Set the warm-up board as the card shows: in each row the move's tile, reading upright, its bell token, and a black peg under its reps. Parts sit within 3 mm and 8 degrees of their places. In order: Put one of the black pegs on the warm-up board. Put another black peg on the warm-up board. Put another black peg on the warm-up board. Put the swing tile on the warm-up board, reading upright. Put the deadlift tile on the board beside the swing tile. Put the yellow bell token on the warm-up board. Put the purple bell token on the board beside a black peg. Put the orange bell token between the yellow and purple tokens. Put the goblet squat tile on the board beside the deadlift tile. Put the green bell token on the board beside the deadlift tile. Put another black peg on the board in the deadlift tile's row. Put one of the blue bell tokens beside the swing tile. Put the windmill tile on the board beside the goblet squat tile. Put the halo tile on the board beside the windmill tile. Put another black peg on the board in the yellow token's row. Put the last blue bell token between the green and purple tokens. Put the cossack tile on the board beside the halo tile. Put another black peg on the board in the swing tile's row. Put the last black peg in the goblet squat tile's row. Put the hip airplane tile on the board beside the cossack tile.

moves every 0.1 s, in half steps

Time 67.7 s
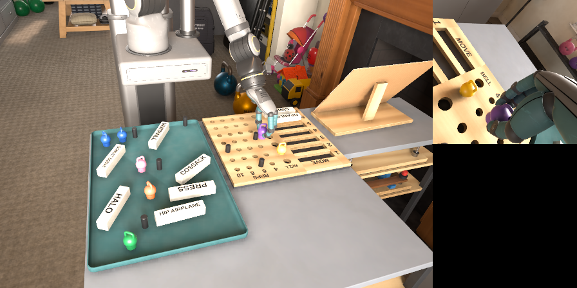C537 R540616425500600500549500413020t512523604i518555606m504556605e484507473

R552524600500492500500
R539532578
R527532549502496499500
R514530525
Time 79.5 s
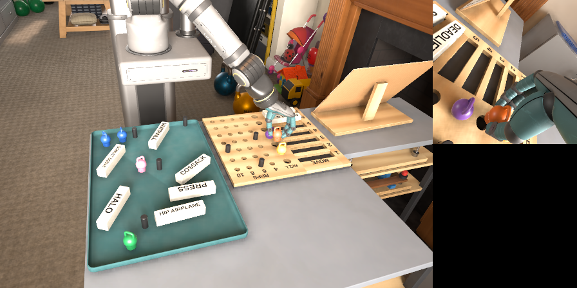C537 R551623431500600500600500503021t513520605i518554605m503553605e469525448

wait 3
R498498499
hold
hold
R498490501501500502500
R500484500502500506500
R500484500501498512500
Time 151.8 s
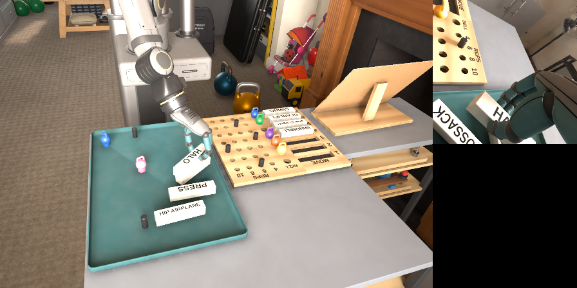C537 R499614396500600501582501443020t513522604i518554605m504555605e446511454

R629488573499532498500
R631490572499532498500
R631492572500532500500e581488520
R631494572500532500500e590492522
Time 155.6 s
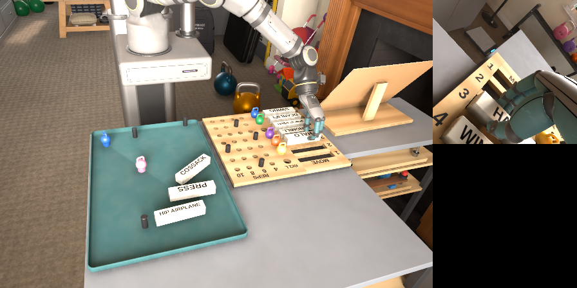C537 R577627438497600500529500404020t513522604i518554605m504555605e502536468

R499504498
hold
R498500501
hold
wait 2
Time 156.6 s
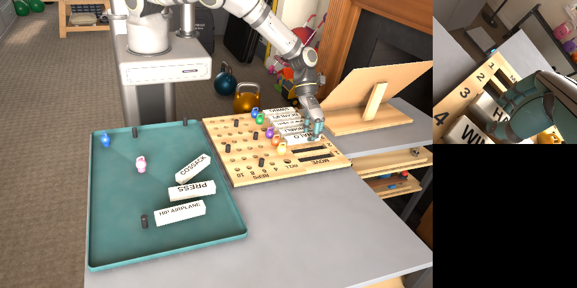C537 R577628438497600500529500404022t513521605i518555606m504556606e502537468

Rt500498500i500502500m500502500
Rt500498500i500503500m500503500
Rt500497500i500504500m500504500
Rt500498500i500504500
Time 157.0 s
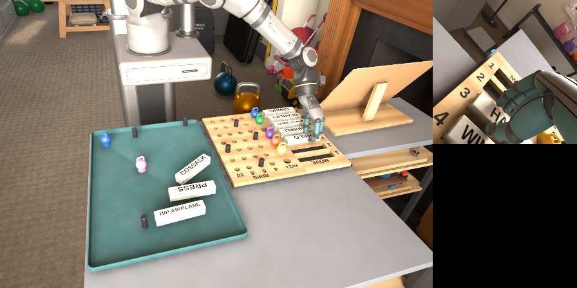C537 R577628438497600500529500404027t513519605i518558606m504559606e502537468

hold
hold
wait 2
R490486493500502500500
R479472483500504500500t500502500i500498500m500499500
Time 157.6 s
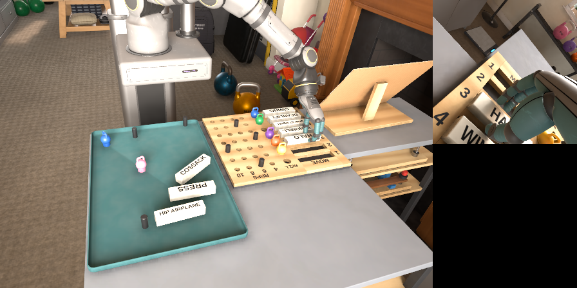C537 R577628438497600500529500404030t513518605i518561606m504560606e502537468

R455458465500506500500t500506499i500495499m500497499
R433454449500510500500t500503500i500497500
R409456431500512500500t500505499i500496499
R393462419499516498500t500499500i499500500
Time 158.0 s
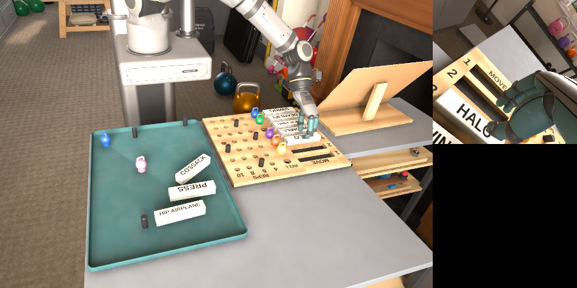C537 R568621432497600500525500403023t513522604i518557605m504558605e496529465

R383470411499516498500i500501500
R378476408500518500500
R377480407500518500500
R377482407500518500500
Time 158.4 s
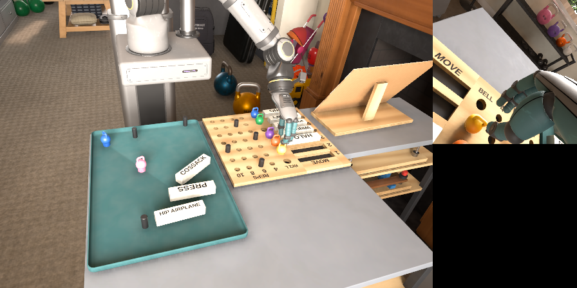C537 R550617418498600499516500401024t513521604i518558605m504558605e486520460

R377486407500516500500
R375488405500516500500
R375490407502516499500
R375492407502518499500
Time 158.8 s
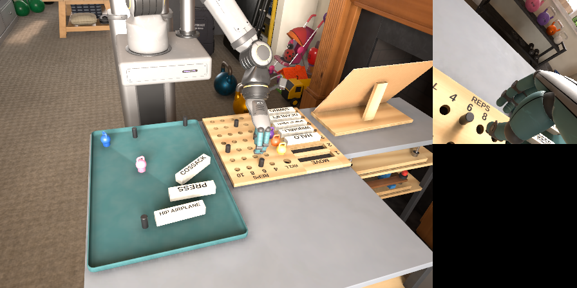C537 R531615403499600500507500400024t513521604i518558605m504558605e476516457

R377494407500518500500
R377496407500518500500
R377498405499518498500
R377500407499518498500
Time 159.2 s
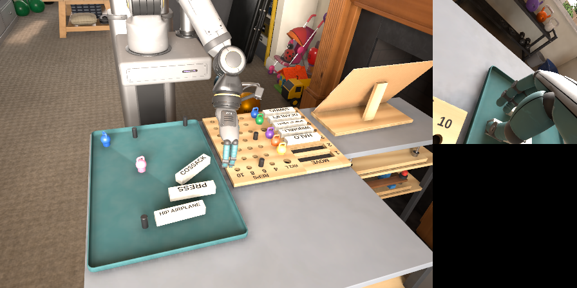C537 R512614389499600500498500400024t513521604i518558605m504558605e467515454

R375502407499518498500
R377504407500516500500
R377506407500516500500
R377508407498516501500
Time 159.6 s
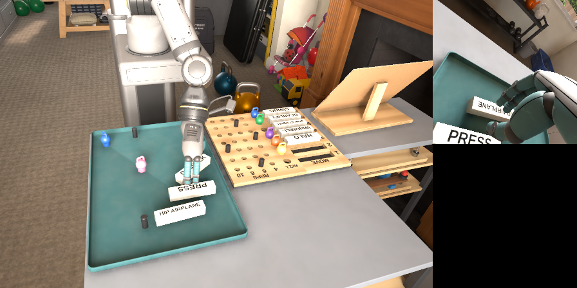C537 R493615374500600501488501401024t513521604i518558605m504558605e459518450

R380512410498516499500
R388516416498516499500
R407522431499514498500
R429524448500510500500
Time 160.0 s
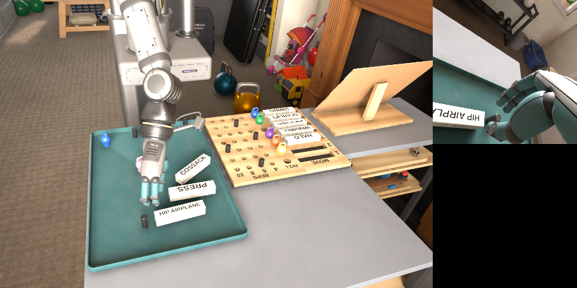C537 R476617361500600500480500402024t513521604i518558605m504558605e452525445

R457520467
hold
R492504494
R498500499
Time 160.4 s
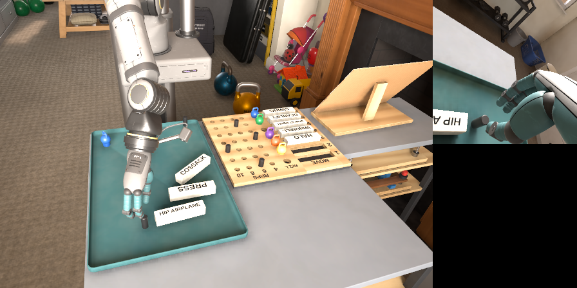C537 R470620357500600500478500403024t513521604i518558605m504558605e450529443

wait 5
R502500499
hold
hold
hold
hold
R501508502
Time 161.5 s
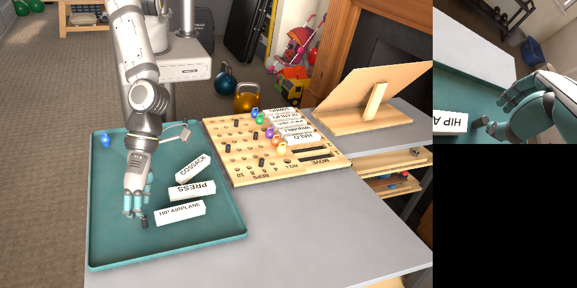C537 R471620356500600500478500403024t513521604i518558605m504558605e450529443

R501520502
R501534502500502500500
R499540502
R498538501
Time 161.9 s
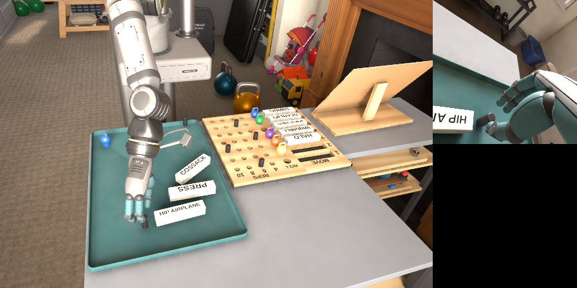C537 R471624357500600500477500403024t513521604i518558605m504558605e451532442

R498532501t500502500i500497500m500498500
R500520500t500504500i500495500m500496500
R500512500t500504500i500495500m500496500
Rt500504500i500495500m500496500
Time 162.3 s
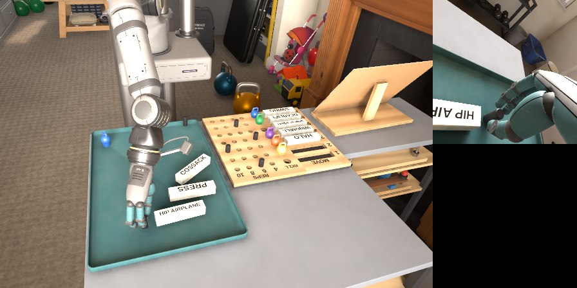C537 R471629357500600500477500403017t513524604i518554605m504554605e452534442

Rt500503500i500495500m500496500
Rt500503500i500495500m500496500
Rt500503500i500494500m500496500
Rt500502500m500496500
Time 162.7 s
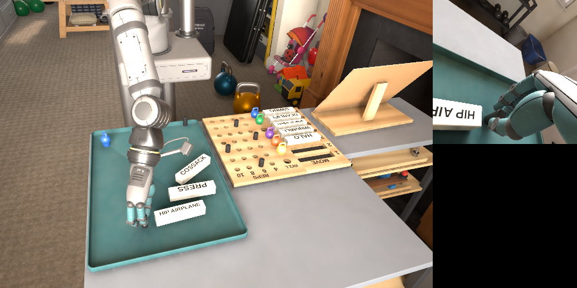C537 R471629357500600500477500403010t513527604i518549606m504550605e452534441

Rt500499500i500500499m500496500
R500498500m500495500
R500482500t500503499i499497499m499500500
R501460502t501508498i499494499m500500499
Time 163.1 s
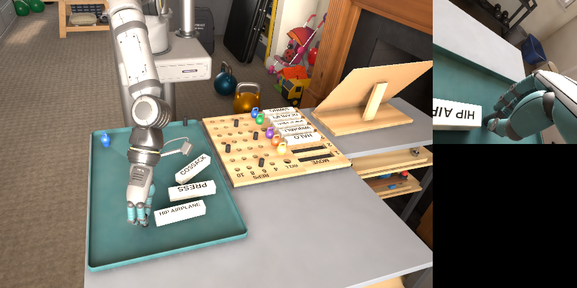C537 R471628357500600500477500403009t513525605i518548605m503546606e452534442

R510436512t501511498i499492499m500500499
R527422528t501509498i500493498m500498499
R553430553
R577446578
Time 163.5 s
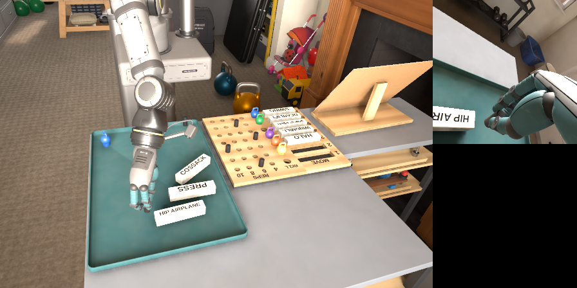C537 R474618360500600500477500403007t513528604i518546606m503548605e451526445

R594464596
R603478603
R604486607t501509497i499494497m501496498
R606492609t500507498i499495498m501496498
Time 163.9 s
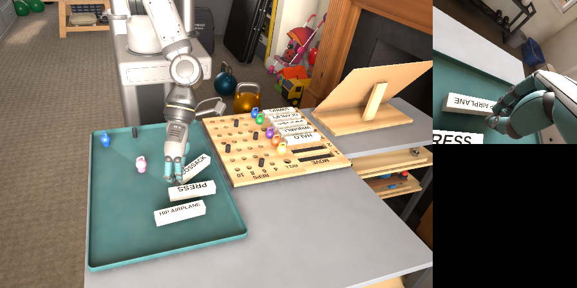C537 R489613375500600500477500403005t513528604i518545605m503548605e459516451

R606496609i499496499
R606500609
R606504607
R606506607
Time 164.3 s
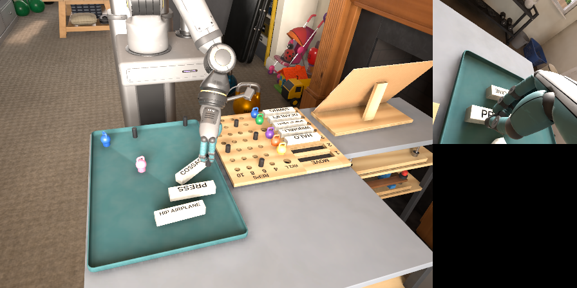C537 R506613392500600500477500403006t513528604i518545606m503548605e467512456

R603512605
R598518603
R586528588
R568534568
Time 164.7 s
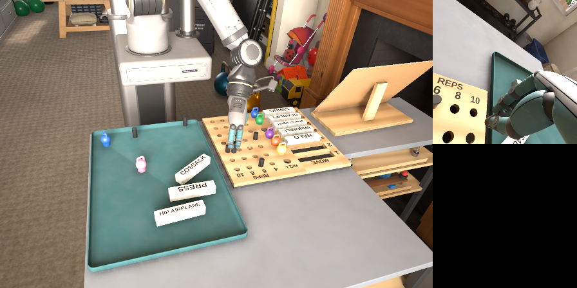C537 R522616408500600500477500403006t513528604i518545606m503548605e476513459

R542536544
R521530521500498500500
R507520508
hold
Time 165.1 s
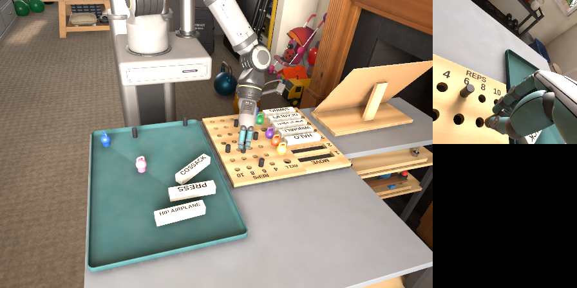C537 R527621413500600500477500403006t513528604i518545606m503548605e480517459

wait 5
R498498499
hold
hold
R499502498498500499500
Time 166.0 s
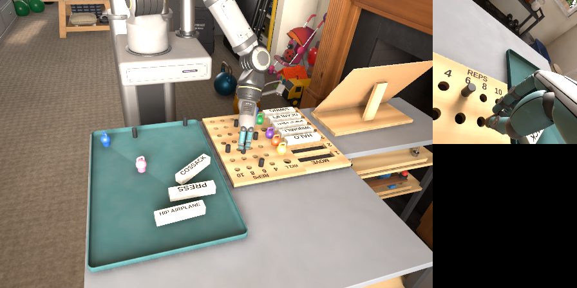C537 R527621413500600500478500403006t513528604i518545606m503548605e480517459

R499506498495500497500t499506498
R501508498493500496500
R501508498493500496500
R501510498
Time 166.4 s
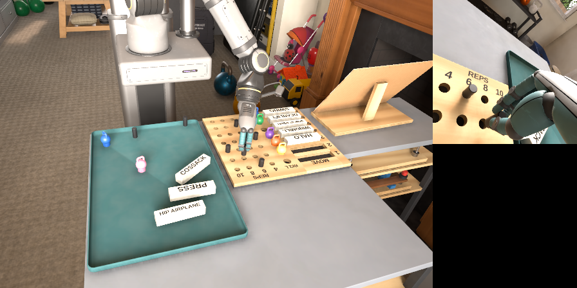C537 R528622413502600496477497403006t512527604i518544605m503548605e481517459

R499514498
R499514498498500499500
R499512498
R500510500
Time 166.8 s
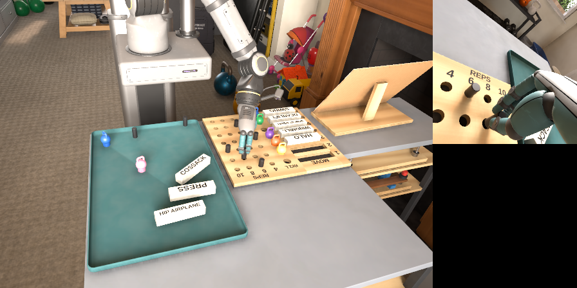C537 R528625413502600495477496403006t512527604i518544605m503548605e482519459

R498510501
R498508501
R498508499
hold
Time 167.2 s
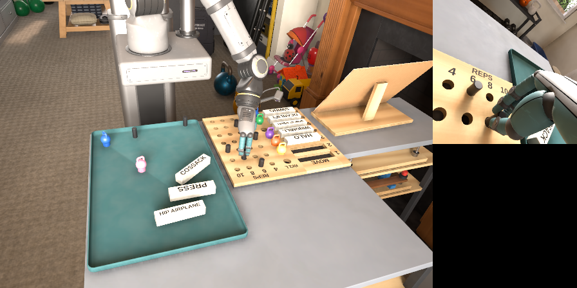C537 R528626413502600495477495403006t512527604i518544605m503548605e483520458

hold
hold
hold
R500504500
R500506500t501505499i500497499m500497499
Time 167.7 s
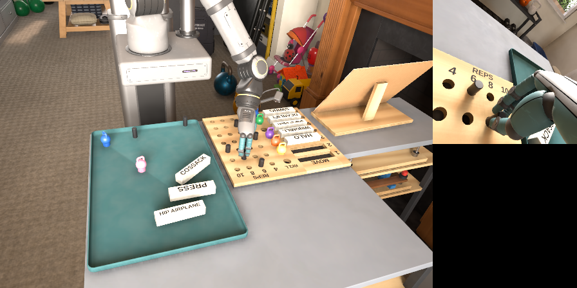C537 R528627413502600495477495403006t512527604i518544605m503548605e483520458

R500508500t500502500i500499500m500499500
Rt500499500i500501500m500501500
R498502499t500499500i500501500m500501500
Rt500498500i500502500m500502500
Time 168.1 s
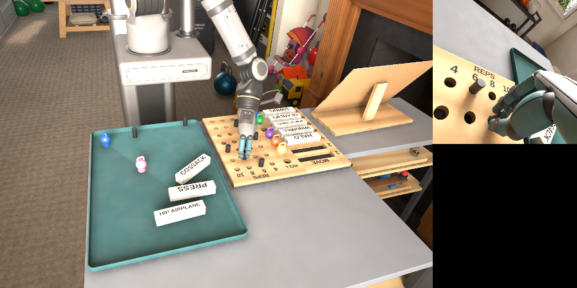C537 R528628413502600495477495403009t512526605i518545605m503549606e483521458

Rt500498500i500503500m500503500
Rt500495500i500508500m500506500
Ri500510500
Rt501498500
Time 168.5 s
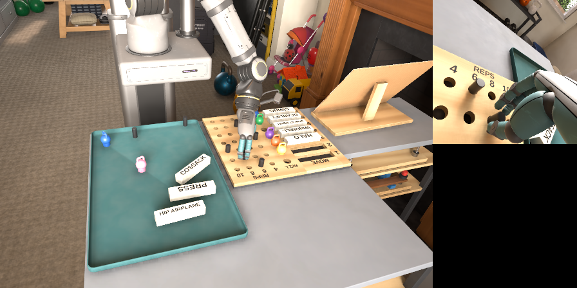C537 R528628413502600495477495403020t512521605i518553605m503555606e483521458

Rt501501500
R498496501
R490484501500504500500
R476468503500512500500t500499500i500502500m500502500
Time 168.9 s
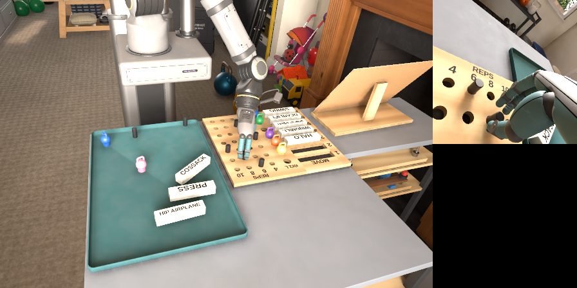C537 R527626413502600495477495403021t512523605i518556606m503556606e483520458

R448456507502526499500t500493500i500507500m500508500
R416450512502540501500i500507500
R378452517502558501500t500494500
R350458521502570501500
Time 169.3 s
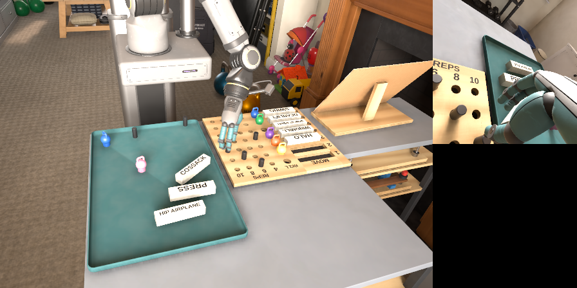C537 R514619415501600495456496410035t512516605i518563606m503563606e478513460

R330466524502580501500
R322474525504584501500
R318482526504586501500
R316488526504588499500
